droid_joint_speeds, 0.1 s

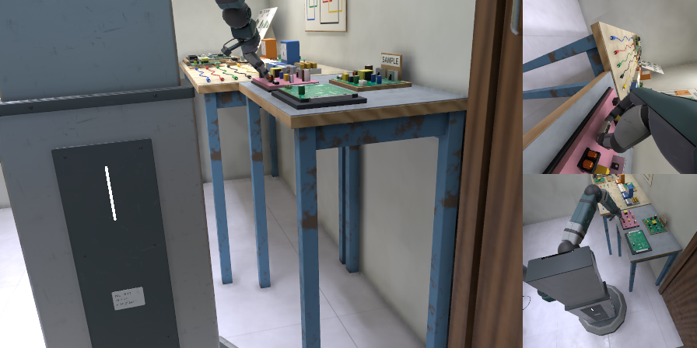R joints 37 63 80 -9 -47, 618 -441 835, -2 -54 -84, 100 -2 -1, 13, tips 15 27 124, 16 64 125, 6 45 63. Torso joints 673. Base. Camera -814 -66 993, 92 -22 -31, -25 -97 -6

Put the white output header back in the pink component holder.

[0.00, 0.00, 0.00, 0.00, 0.00, 1.00, 0.000, 0.000, 0.000, 0.000, 0.000, 0.000, 0.000, 0.000, 0.000, 0.000, 0.000, 0.000, 0.00]
